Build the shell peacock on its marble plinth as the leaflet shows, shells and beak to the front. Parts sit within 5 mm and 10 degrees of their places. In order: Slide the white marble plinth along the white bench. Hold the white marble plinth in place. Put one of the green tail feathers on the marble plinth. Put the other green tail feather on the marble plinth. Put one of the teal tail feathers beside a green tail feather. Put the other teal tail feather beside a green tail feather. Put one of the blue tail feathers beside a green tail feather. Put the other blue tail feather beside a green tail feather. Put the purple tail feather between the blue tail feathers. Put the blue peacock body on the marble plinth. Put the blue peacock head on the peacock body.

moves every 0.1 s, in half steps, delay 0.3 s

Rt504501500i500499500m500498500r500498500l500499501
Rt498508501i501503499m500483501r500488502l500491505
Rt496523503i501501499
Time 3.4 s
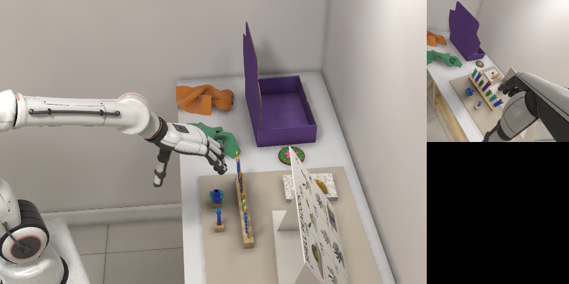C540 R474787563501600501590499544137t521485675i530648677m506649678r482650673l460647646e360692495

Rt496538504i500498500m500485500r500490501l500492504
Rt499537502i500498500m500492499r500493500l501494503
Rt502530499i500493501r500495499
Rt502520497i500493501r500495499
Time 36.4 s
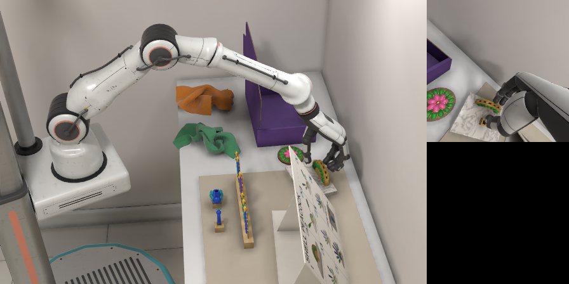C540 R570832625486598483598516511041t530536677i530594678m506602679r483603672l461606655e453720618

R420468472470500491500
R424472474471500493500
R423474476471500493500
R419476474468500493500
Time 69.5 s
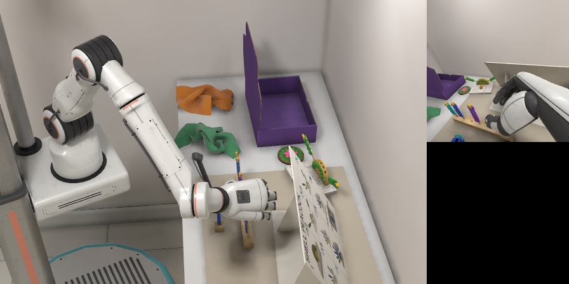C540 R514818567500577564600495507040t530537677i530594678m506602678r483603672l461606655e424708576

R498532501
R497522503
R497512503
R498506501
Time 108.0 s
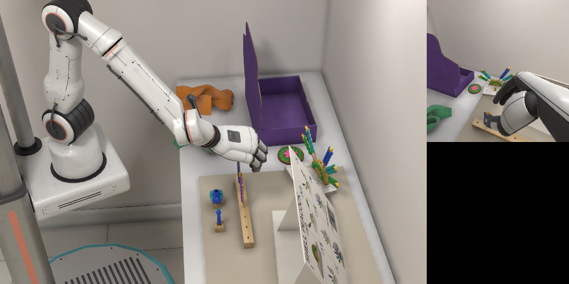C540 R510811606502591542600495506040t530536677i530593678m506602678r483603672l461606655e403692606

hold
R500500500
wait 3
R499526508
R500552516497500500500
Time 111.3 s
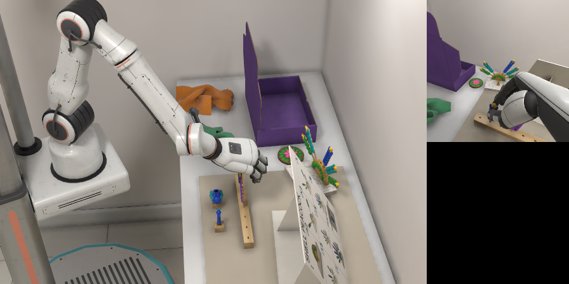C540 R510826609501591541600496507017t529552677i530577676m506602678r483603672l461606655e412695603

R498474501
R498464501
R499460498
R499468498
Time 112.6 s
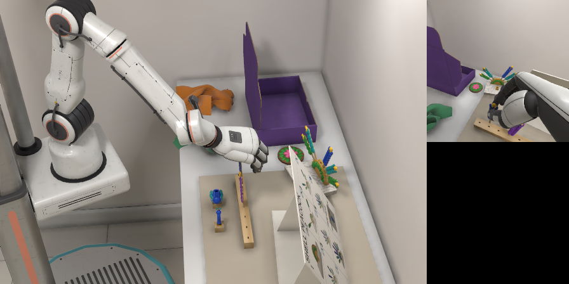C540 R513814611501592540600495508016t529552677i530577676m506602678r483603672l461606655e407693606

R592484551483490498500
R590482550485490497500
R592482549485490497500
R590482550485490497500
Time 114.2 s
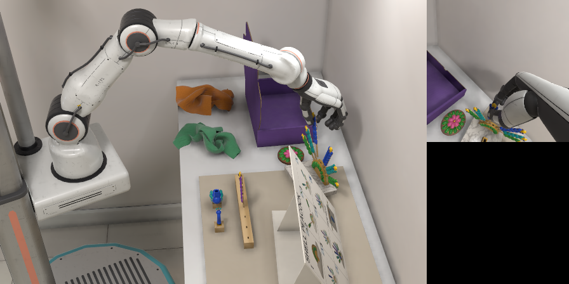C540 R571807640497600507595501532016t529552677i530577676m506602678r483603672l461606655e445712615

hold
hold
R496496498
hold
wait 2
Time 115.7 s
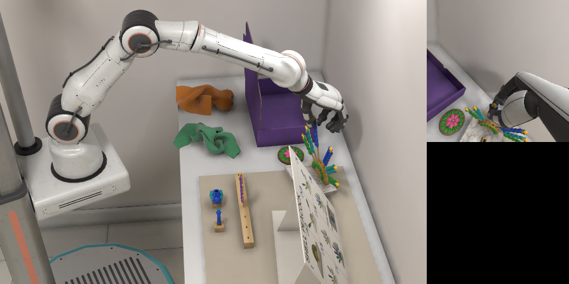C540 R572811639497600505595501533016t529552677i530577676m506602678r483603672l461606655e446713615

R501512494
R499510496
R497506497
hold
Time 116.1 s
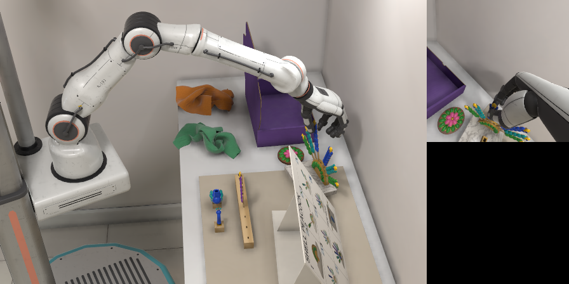C540 R572815638497600505595501533016t529552677i530577676m506602678r483603672l461606655e447714615

hold
hold
Rt507484499i499507500
Rt512487498i498507500
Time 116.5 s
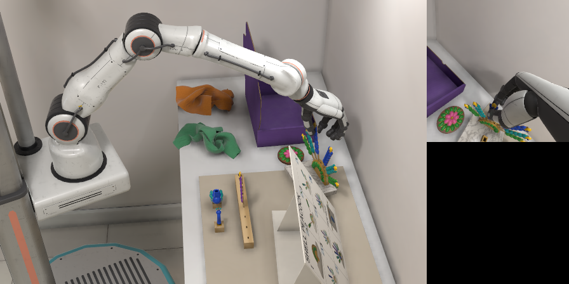C540 R572816637497600505595501533016t529552677i530577676m506602678r483603672l461606655e448714615

Rt515488497i497508500
Rt502486499i499507500
Rt492494501i501510501
Rt489498502i502509502
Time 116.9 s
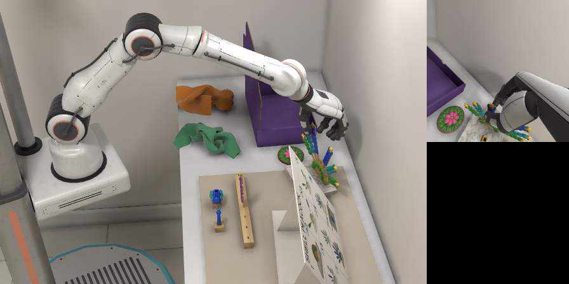C540 R572816637497600505595501532032t540540675i528583675m506602678r483603672l461606655e448714615

Rt492503501i502506502
Rt496503501
Ri500500501
hold
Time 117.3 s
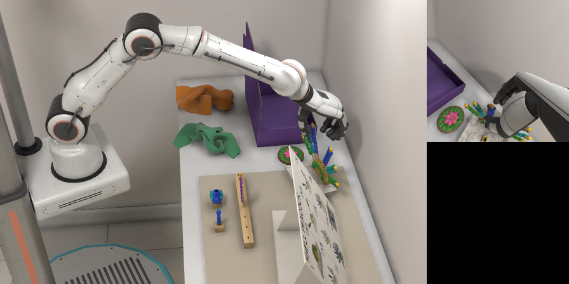C540 R572816637497600505595501532042t532535677i529593677m506602678r483603672l461606655e448714615

hold
hold
R497474503
R493450504
R473430496
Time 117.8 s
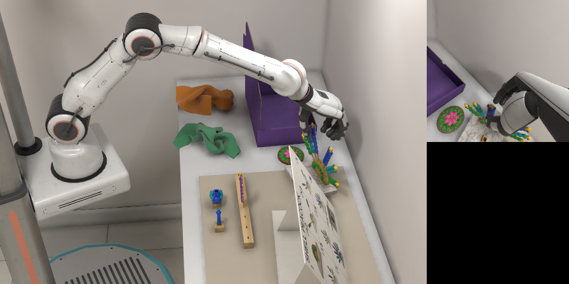C540 R572816637497600505595501532040t530536677i529593678m506602678r483603672l461606655e448714615

R450428484500502500500
R428442466501504502500
R413462455501506502500
R408478449503506500500
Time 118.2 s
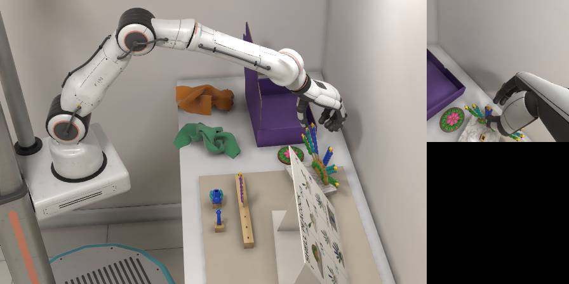C540 R567804636498600505595500532040t530537677i529593678m506602678r483603672l461606655e440708614

R406486446503506500500
R409492443501506502500
R408494441501506502500
R408496436501506502500
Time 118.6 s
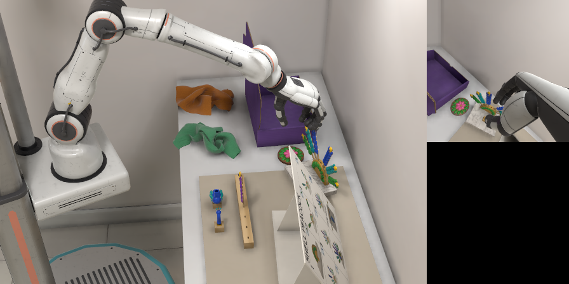C540 R548797625500600508596498527040t530537677i529593678m506602678r483603672l461606655e421697611

R411498433501508502500
R416504429501510502500
R420512426500512500500
R428520419500514500500
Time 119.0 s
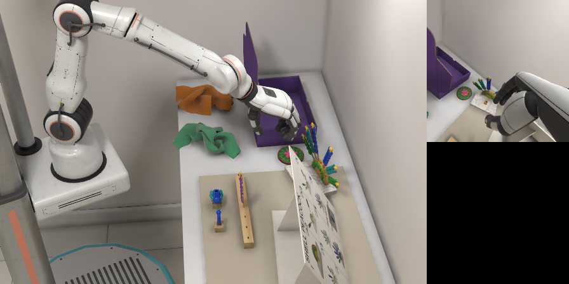C540 R530796612501600509598497522040t530537677i529593678m506602678r483603672l461606655e404692610

R438528419500514500500
R460534432500512500500
R478538451498510501500
R491526474
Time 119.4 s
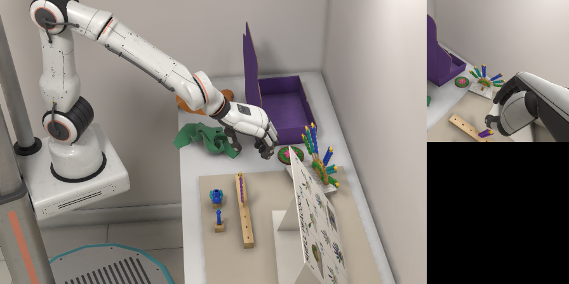C540 R515800595504599510599495512040t530537677i529593678m506602678r483603672l461606655e393691611

R495512491498502501500
R497502497
hold
R499500498
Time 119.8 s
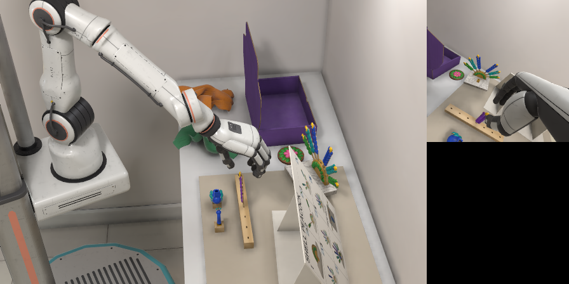C540 R512806588504599510600495507040t530537677i529593678m506602678r483603672l461606655e395691610

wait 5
R501500502
hold
hold
hold
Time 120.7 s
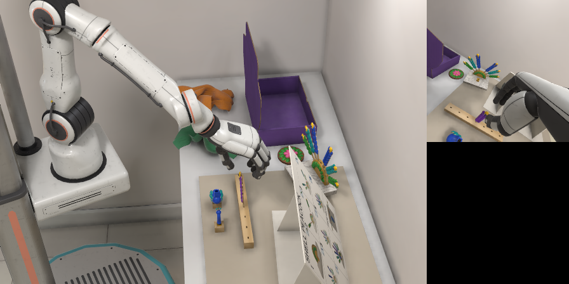C540 R511806588504599509600495507040t530537677i529593678m506602678r483603672l461606655e395691610

R500526503497500500500
R501552507
R501558507
R501546504
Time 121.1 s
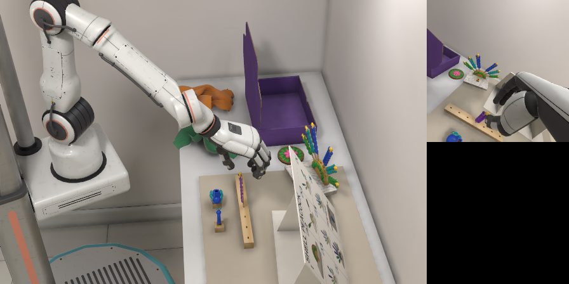C540 R512808588504600508600495507040t530537677i529593678m506602678r483603672l461606655e396691609

R500534503
R498522501
R498512501
R498506501
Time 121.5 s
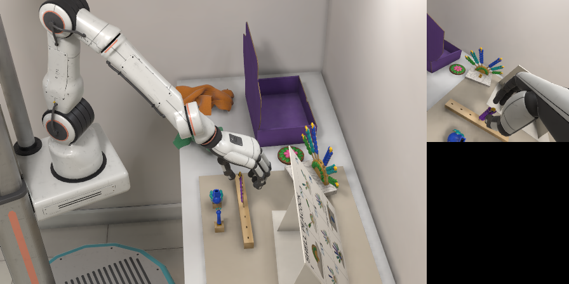C540 R512819589504600508600496507040t530537677i529593678m506602678r483603672l461606655e402692607

hold
hold
hold
Rt499516500i501490499
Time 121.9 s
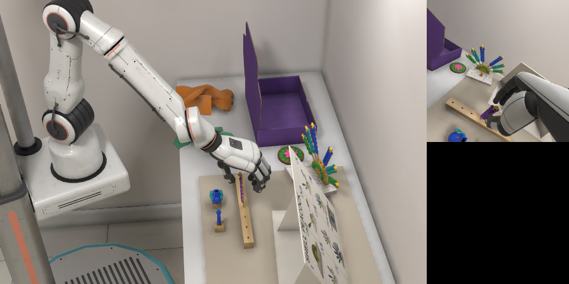C540 R512821589504600508600496507040t530537677i529593678m506602678r483603672l461606655e403692606

hold
Rt500516499i501489498
Rt500507499i500488497
Rt500503500i499488497
Rt500504499i499489497
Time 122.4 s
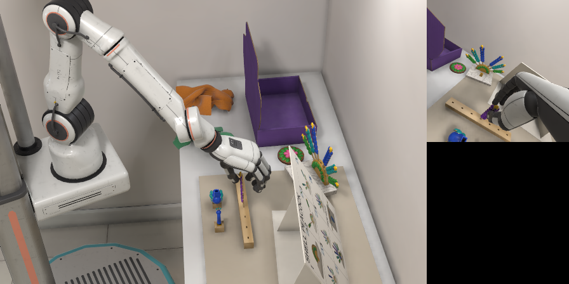C540 R512821589504600508600495507020t529552677i530583677m506602678r483603672l461606655e403692606

Rt501510498i498488496
Rt501516495i498486494
Rt501521493i498485493
Rt501523492i499485493
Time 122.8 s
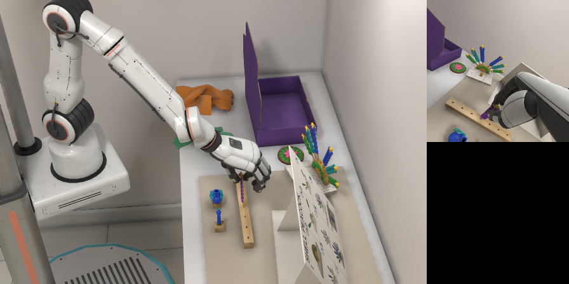C540 R512821589504600508600495507018t529551678i530577676m506602678r483603672l461606655e403692606

Rt504524491i500485493
hold
hold
R500494500
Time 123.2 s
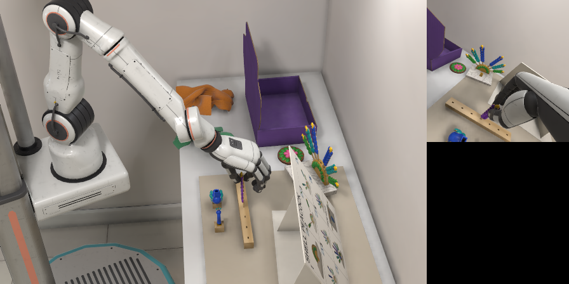C540 R512821589504600508600496507016t528553677i529578676m506602678r483603672l461606655e403692606

R501488502
R500480500
R497474500
R497464500
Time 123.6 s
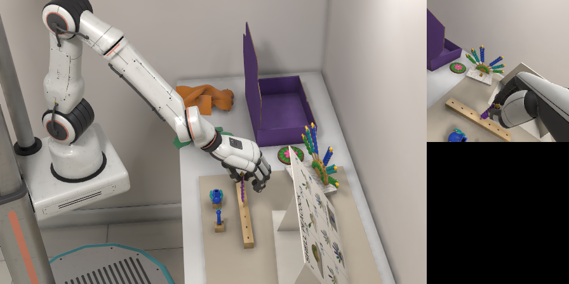C540 R512820589504600508600495507016t529554677i530579676m506602678r483603672l461606655e403692607

R500458500
R500470500
R500486500
hold
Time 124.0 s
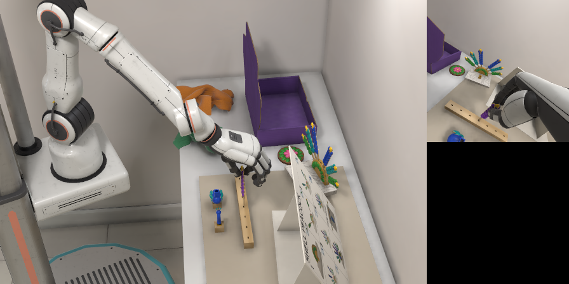C540 R512812589504600508600495507016t529554677i530579676m506602678r483603672l461606655e398691609

hold
hold
R508488519500498500500
R519478542502496499500
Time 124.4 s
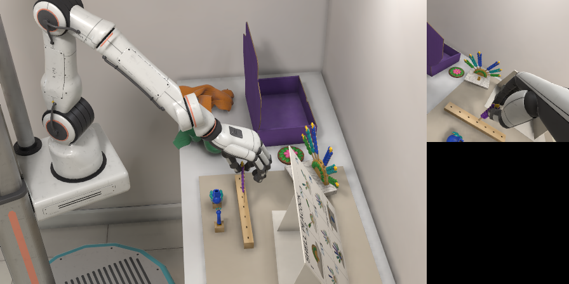C540 R512811589504600508600495507016t529554677i530579676m506602678r483603672l461606655e397691609

R535472564502494499500
R548470580500490500500
R560470585500490500500
R566472580502490499500
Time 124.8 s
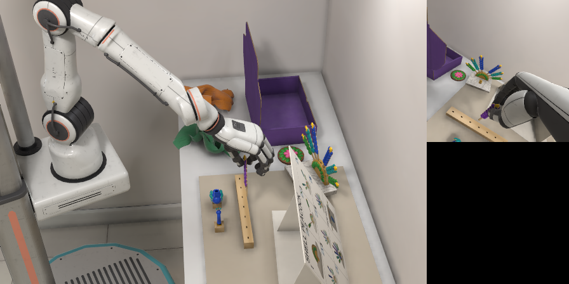C540 R517807597505600509599495509016t529554677i530579676m506602678r483603672l461606655e397691610

R577472574503490497500
R582474567503490500500
R590476555503490500500
R595478543502490499500
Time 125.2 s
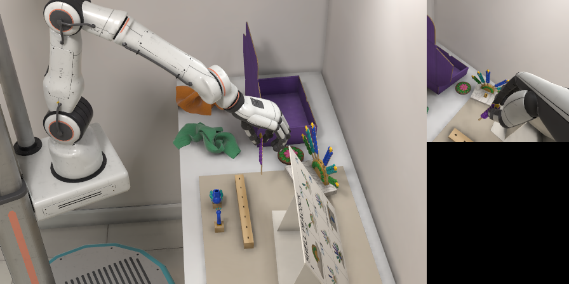C540 R531801615503600509598495517016t529554677i530579676m506602678r483603672l461606655e406692611

R604480531500492497500
R606484519500494497500
R608490505500494497500
R600498493499494498500
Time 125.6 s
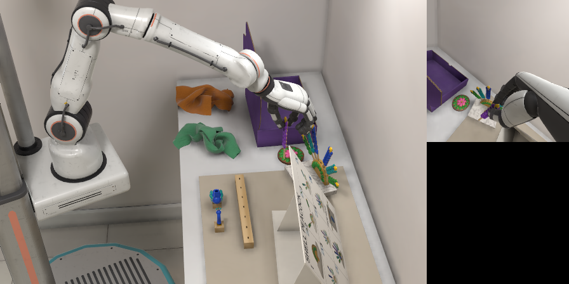C540 R552797625501600509597497525016t529554677i530579676m506602678r483603672l461606655e423698611

R575516487
R542530488
R518524493502500496500
R505510496
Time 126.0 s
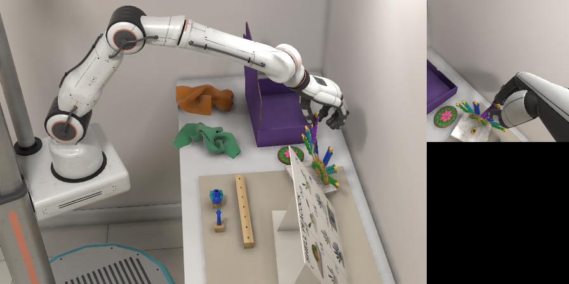C540 R573797626499600508596498529016t529554677i530579676m506602678r483603672l461606655e442709610

hold
R499498498
hold
R499498498499500498500
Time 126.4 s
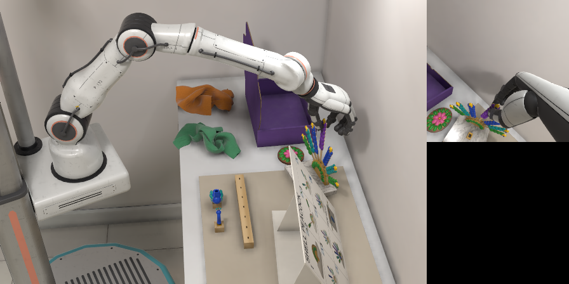C540 R575801625501600508596497529016t529554677i530579676m506602678r483603672l461606655e444712610

R497498500
hold
hold
hold
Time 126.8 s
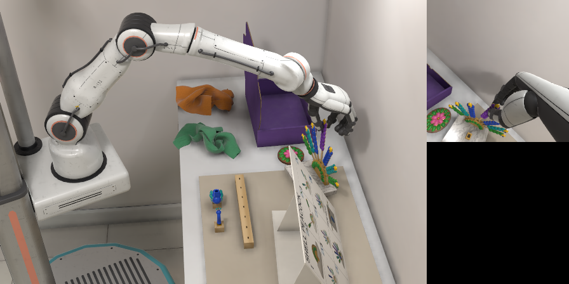C540 R576801625501600508596496529016t529554677i530579676m506602678r483603672l461606655e444711610

hold
R497496500
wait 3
R497504503
R498508504
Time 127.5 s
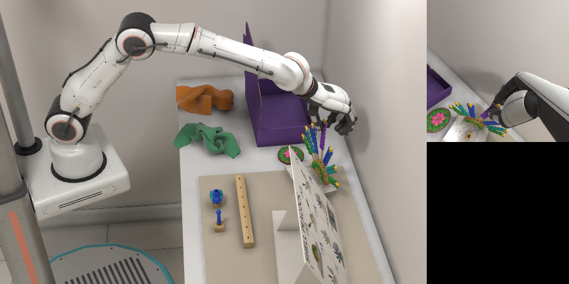C540 R575801625501600508596496529016t529554677i530579676m506602678r483603672l461606655e444711610

R498512504
R498510501
R498510501
R498512501
R497518500
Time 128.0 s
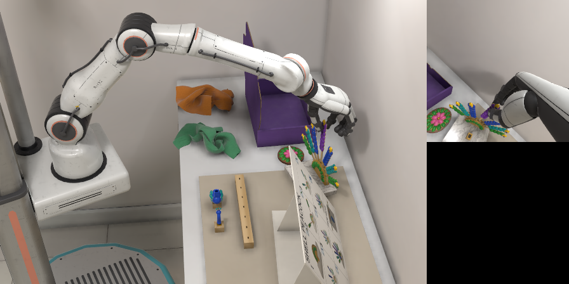C540 R576803625501600508596496529016t529554677i530579676m506602678r483603672l461606655e445712610

R497520500
R497518500
R497514500
R497508500
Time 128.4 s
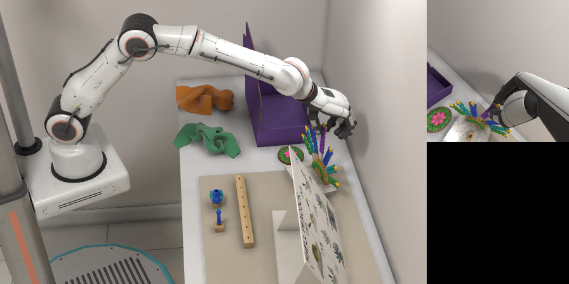C540 R576807625501600508596496529016t529554677i530579676m506602678r483603672l461606655e446713610

R497504500
hold
hold
hold
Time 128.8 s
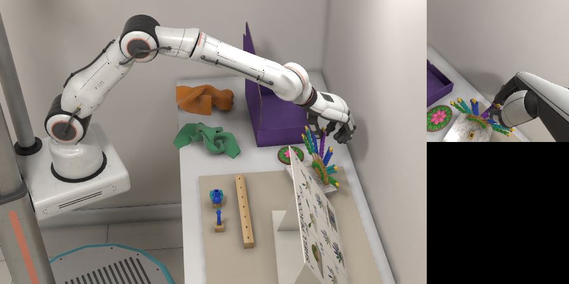C540 R576810625501600508596496529016t529554677i530579676m506602678r483603672l461606655e446713610

Rt506485499i499507500
Rt510487498i498507500
Rt513488497i497507500
Rt502490500i499507500
Rt494498502i501508500
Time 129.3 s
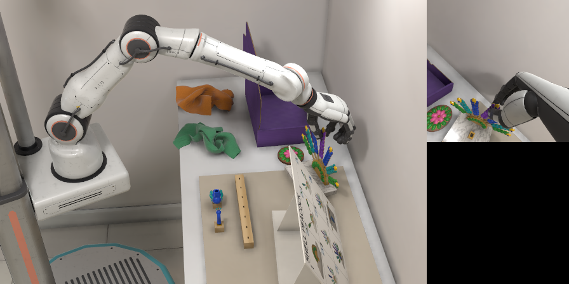C540 R575810625501600508596496529020t533550676i529580675m506602678r483603672l461606655e446713610

Rt490501502i502511501
R500498500t493504501i502513502
Rt496502501
hold
